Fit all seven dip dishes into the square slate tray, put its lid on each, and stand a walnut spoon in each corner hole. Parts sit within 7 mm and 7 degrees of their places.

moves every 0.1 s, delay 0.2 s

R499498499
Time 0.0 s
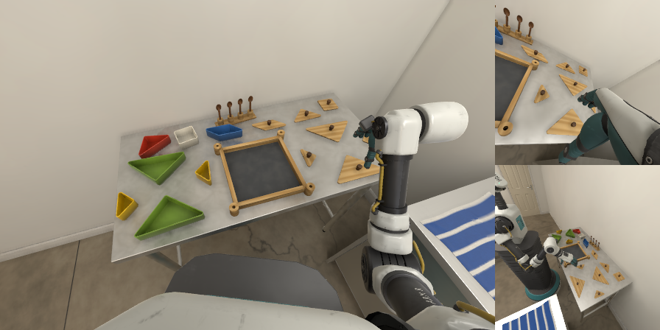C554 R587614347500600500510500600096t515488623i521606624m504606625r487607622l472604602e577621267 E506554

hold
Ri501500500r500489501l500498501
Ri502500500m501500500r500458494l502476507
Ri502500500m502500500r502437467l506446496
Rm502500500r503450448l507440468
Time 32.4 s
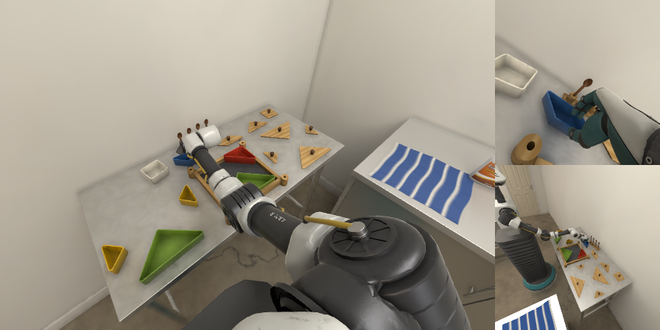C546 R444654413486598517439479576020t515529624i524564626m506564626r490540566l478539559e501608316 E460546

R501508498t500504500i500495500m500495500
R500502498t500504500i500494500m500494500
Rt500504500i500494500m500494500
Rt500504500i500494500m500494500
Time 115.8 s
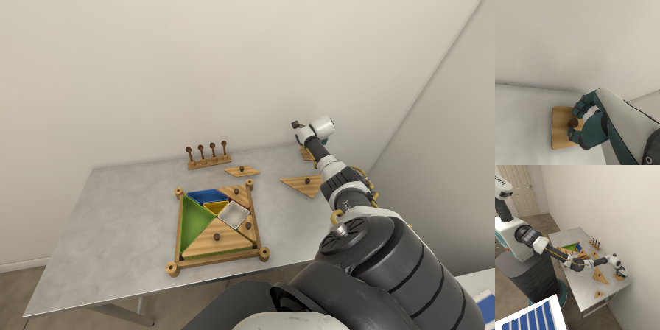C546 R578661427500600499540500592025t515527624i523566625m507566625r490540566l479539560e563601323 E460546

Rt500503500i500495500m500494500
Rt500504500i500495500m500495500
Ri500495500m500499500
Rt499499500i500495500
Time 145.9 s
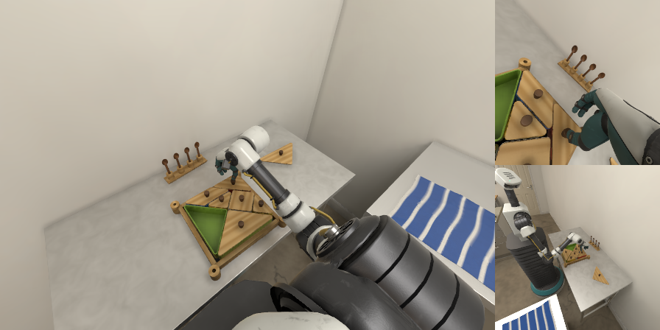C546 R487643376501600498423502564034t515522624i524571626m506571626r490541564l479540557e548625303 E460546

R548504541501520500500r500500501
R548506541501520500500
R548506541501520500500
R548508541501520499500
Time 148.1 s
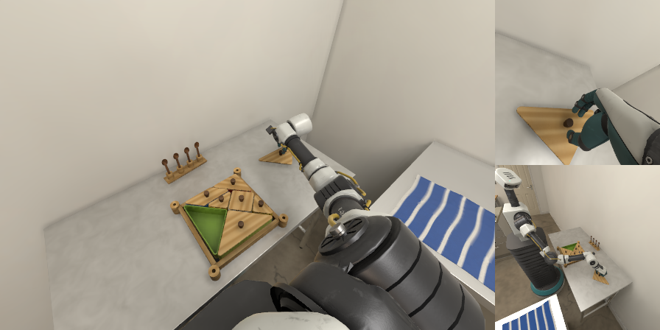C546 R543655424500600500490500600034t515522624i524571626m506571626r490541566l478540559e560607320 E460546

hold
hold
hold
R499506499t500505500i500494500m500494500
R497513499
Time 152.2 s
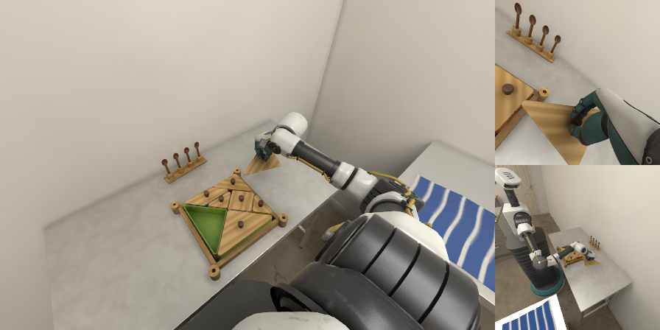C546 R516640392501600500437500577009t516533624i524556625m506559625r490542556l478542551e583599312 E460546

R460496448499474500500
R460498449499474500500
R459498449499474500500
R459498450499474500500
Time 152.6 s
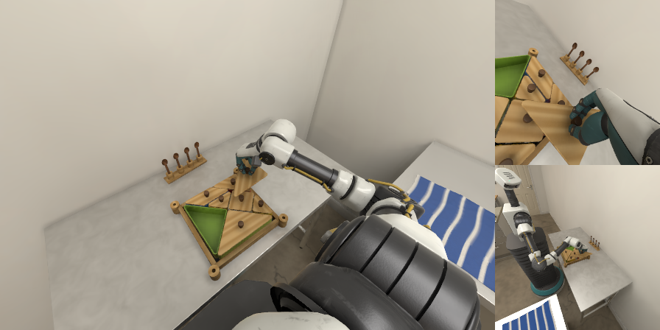C546 R500637371501600501413501549009t516533624i524556625m506559625r490542556l478542551e583602309 E460546

R459498450499474500500
R460499450499474500500
R461500451499475500500
R467508458500479500500
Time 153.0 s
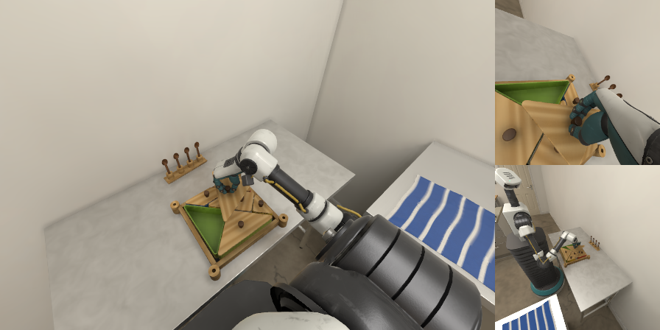C546 R484637349501600501401501513009t516533624i524556625m506559625r490542556l478542551e565620302 E460546

R474516468500484500500t500513496
R484519479499489500500
R491515488499494500500
R497508495500497500500
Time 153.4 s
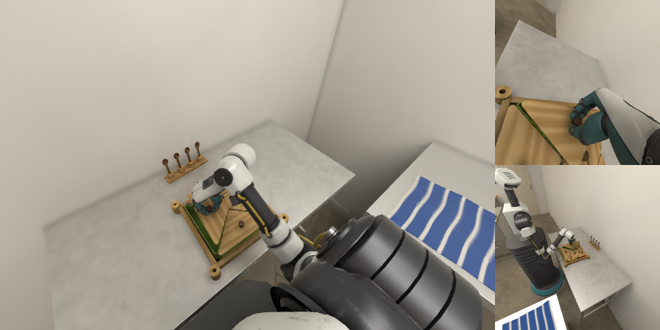C546 R472642334501600501401501485009t516533624i524556625m506559625r490542556l478542551e538633288 E460546

R499502498
R499499499
hold
hold
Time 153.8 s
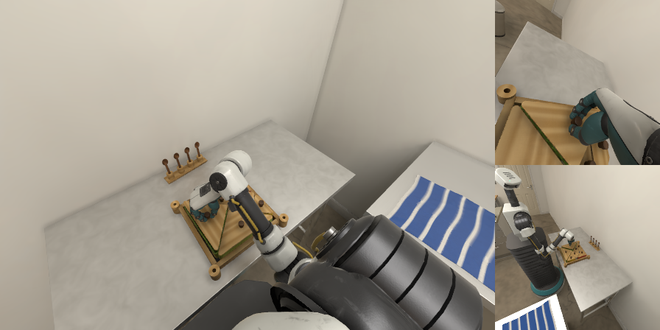C546 R471646332501600500402501480009t515533624i524556625m506559625r490542556l478542551e534634283 E460546

hold
hold
R499499500
hold
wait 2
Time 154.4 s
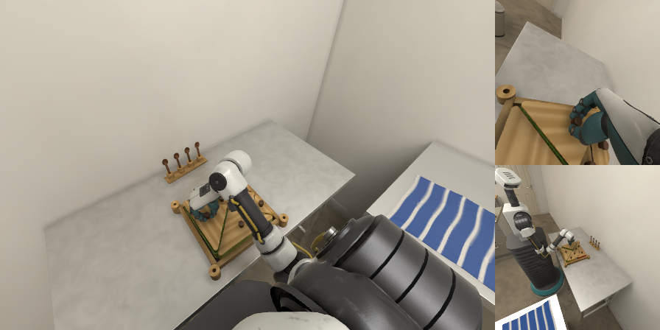C546 R471646332501600500402501481009t515533624i524556625m506559625r490542556l478542551e534634283 E460546

R499503498500501499500
R498507497
R498508497
R499506498
R500506499
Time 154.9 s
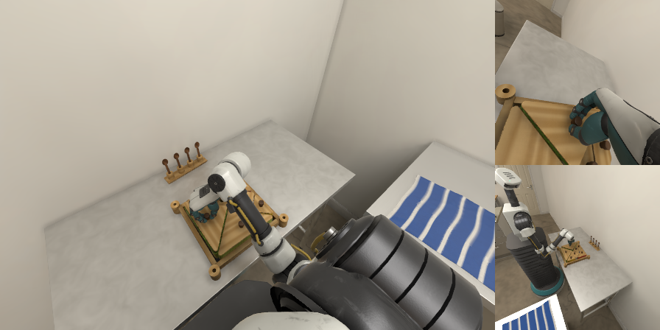C546 R470648332502600500402502481009t515533624i524556625m506559625r490542556l478542551e533635282 E460546

R500505499
R500503499
R499500499
hold
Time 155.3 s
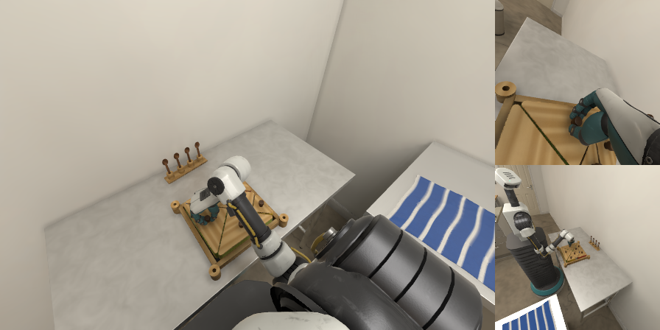C546 R470651332502600500402502481009t515533624i524556625m506559625r490542556l478542551e533635280 E460546

hold
Rt500507498i499498499m500496498
R499498499t500501500i500501500m500499500
Rt500498500i500502500m500502500
Rt500496500i500504500m500504500
Rt500491500i501511500m500509500r500499502l500499501
R499497499i501513500m500510500r500497503l500499503
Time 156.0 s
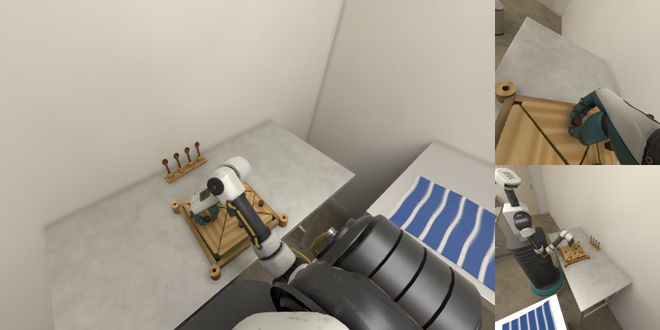C546 R470651331502600500402502482013t515531625i524557625m506560625r490542556l478542551e533635280 E460546

R500488499t500497500i500508500m500506500r500498506
R499478501500501500500t500504500i499500500m500499500r500499508l501498507
R496472509500504500500t500510499i498495500m500495499
R491472519500508500500t500504500i499496500m500496500
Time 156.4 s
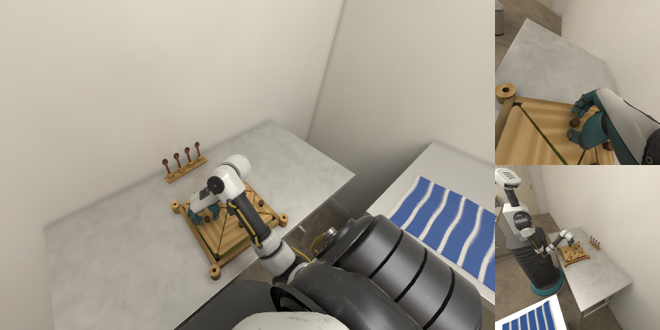C546 R470648332502600500402502482030t515525625i525569625m506570625r490540561l478540554e533635281 E460546

R485477535500513500500t500504499i500499500m500499500
R480484548500518500500t500508498i500497499m500497499r500501498l500501498
R477487554500520500500t500498500i500499500m500499500r500500501l500500501
R477488555501521500500r500500501l500500501
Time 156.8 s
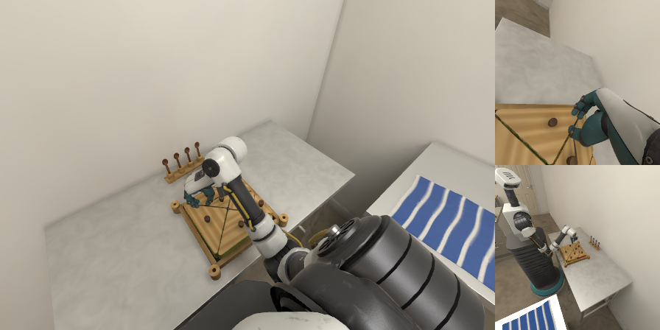C546 R466638343502600500400501496019t515532624i524565625m506565625r490540566l479539559e528632290 E460546

R477488556501522501500
R477489556501522501500
R477490557501522500500
R477491557502522500500
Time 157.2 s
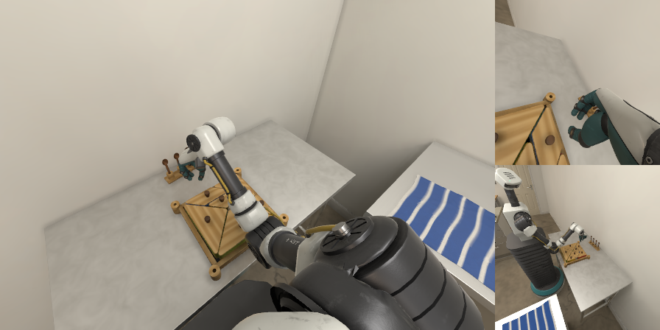C546 R457634366501600499404501526020t515530624i524564625m506564625r490540566l478539560e516625302 E460546

R477491556502522500500
R477492553502522500500
R480494548502519501500
R483497540501516501500
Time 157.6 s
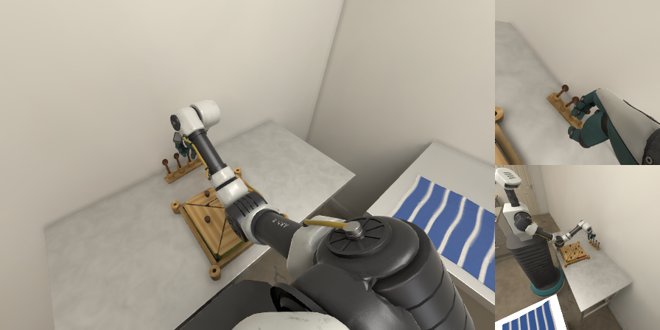C546 R447630390501600499416501555020t515529624i524564625m506564625r490540566l478539560e504612312 E460546

R488501528501512500500
R492504517502508500500
R496504507
hold
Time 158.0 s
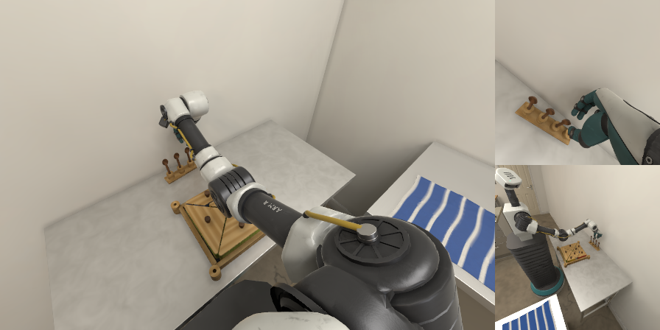C546 R441630405500600499430501571020t515529624i524564625m506564625r490540566l478539560e495598320 E460546

hold
R500498498500500500500
hold
hold
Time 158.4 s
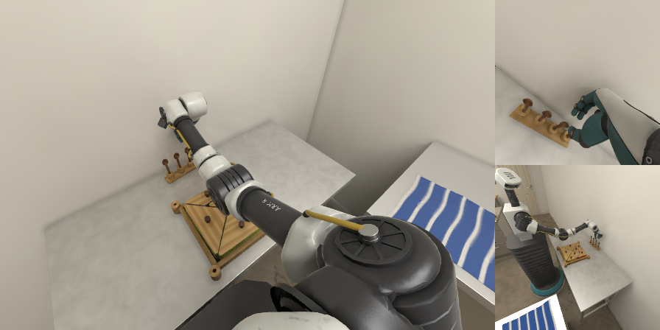C546 R440631407500600500431500572020t515529624i524564625m506564625r490540566l478539560e494596321 E460546

hold
R501498498
hold
hold
hold
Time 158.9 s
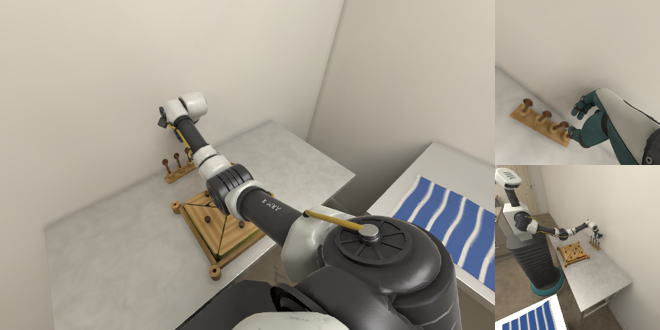C546 R440631407500600500431500572020t515529624i524564625m506564625r490540566l478539560e494596321 E460546

R500505498
R499512498
R498517497500499500500
R498516497t500504500i500496500m500495500
R499515497
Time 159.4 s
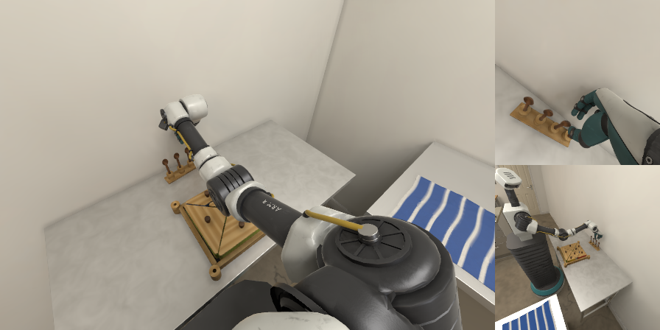C546 R440634407500600500431500572020t515529624i524564625m506564625r490540566l478539560e494597320 E460546

R499511498t500504500i500496500m500495500
R499506498t500504500i500496500m500495500
Ri500496500m500495500
Rt500503500i500495500m500495500
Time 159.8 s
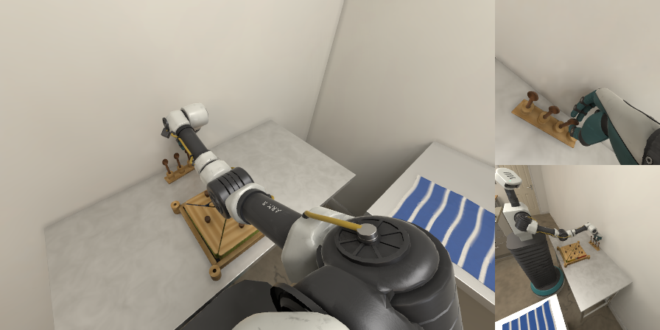C546 R440641406500600500430500572012t515533624i524560625m506560625r490540566l478539560e494598320 E460546

Rt499504500i500495500m500495500
Ri500495500m500495500
Rt500501500i500499500m500499500
Rt501505498i499498499m500498498r500500499l501500499
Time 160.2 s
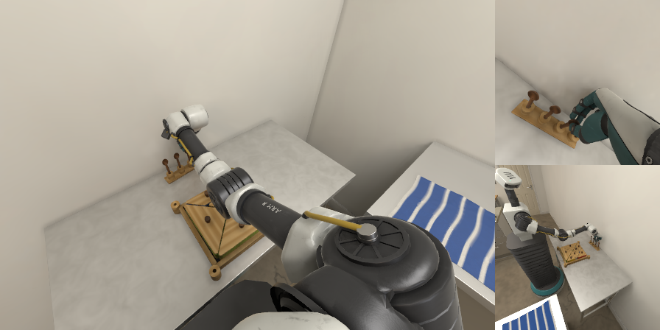C546 R439641406500600500430500572004t515536624i524555626m506554626r490540566l478539560e494598319 E460546

Rt501509496i499497498m500497497r500500497l501500497
Rt501509497
R500497499i499496499m499496499r500500497l501500497
R500490499m499496499r500500497l501500497
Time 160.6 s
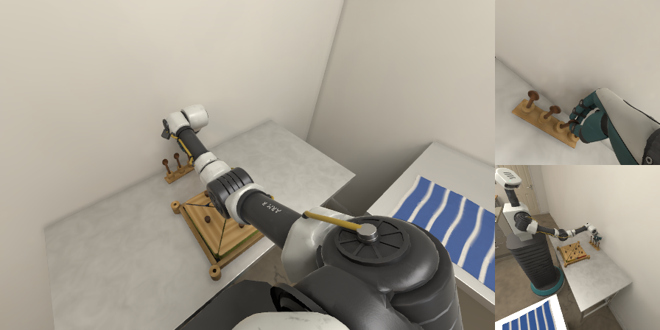C546 R439641406500600500430500572002t515537624i524554625m506553625r490540565l479539558e494598319 E460546

R500483498r500500497
R500478498i499495498m500496498r500500497l500500498
R500478498t501507498i499496498m500497498r500500497l500500498
R500478499t500505499m500498499r500501498l500501499
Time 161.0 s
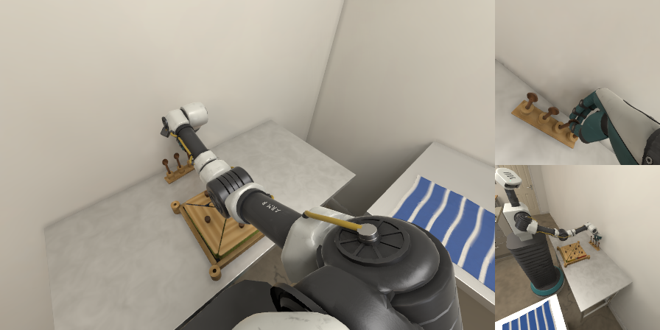C546 R439638406500600500430500572001t515538624i524554626m506552625r491540561l480539555e494597320 E460546

R500481499
R500488499r499502499l500501500
Rt501506498i500497499l500501500
R500498498
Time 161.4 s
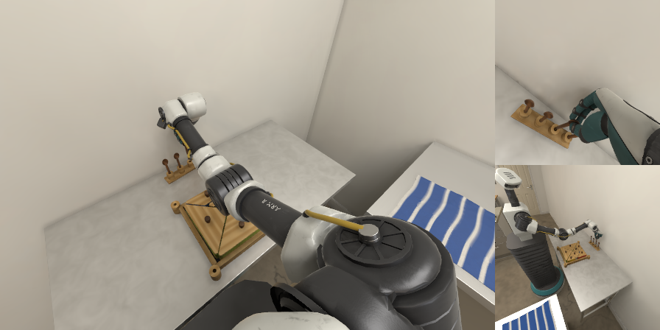C546 R439630406500600500430500572001t515537624i523554625m506552625r491541559l479540553e493596321 E460546

hold
hold
R510496495
R521495493500501500500
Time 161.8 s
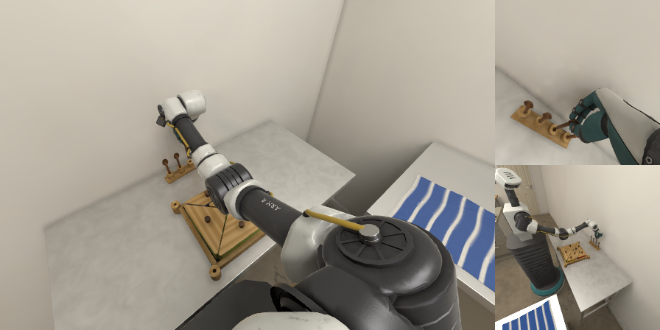C546 R439629407500600500430500572001t515538624i524554625m506553625r490542558l479541553e493595321 E460546

R535495490500503500500
R545495487499504499500
R554496485499505499500
R557497484498505499500t500507498i499496499m500497498
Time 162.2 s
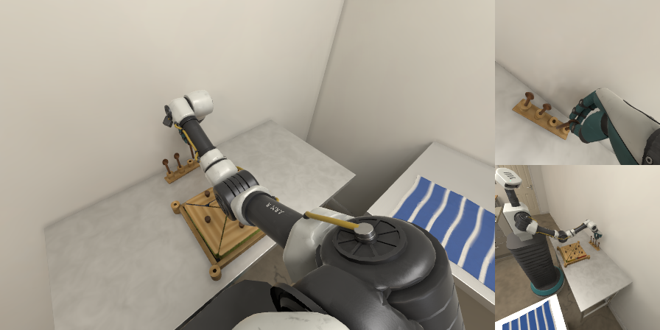C546 R448628404500600500432500573001t515538624i524554625m506553625r490542558l479541553e499602319 E460546

R559500483498505499500t501508498m500496498r500501499l500500499
R558501484498505498500i498495498l500501499
R553503485498505498500r500501498l500501499
R545503487499504499500
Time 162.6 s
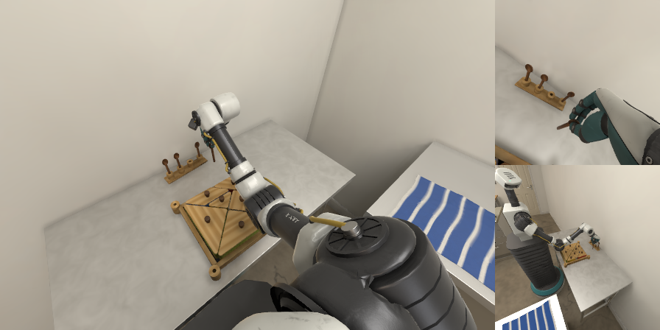C546 R471628398501600498437502578000t515538624i524554626m506552625r490542558l479541553e518614317 E460546

R533504490499503499500t501507498i499496499m500497499
R521504493t500505498i499497499m500498499r500500501
R509502496l501499501
hold
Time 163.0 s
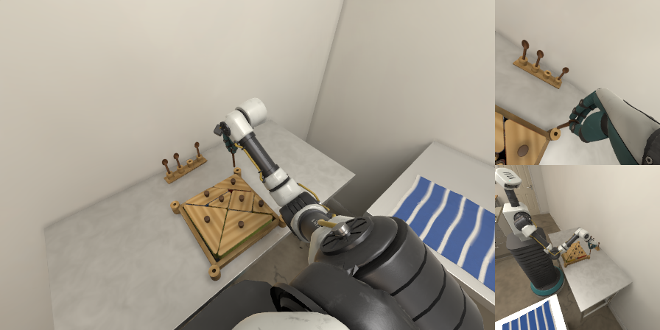C546 R490630394503600497442504581001t516538624i523554625m506552625r490543556l478542552e540617315 E460546

Rr500499501
hold
hold
R500500498500500502500
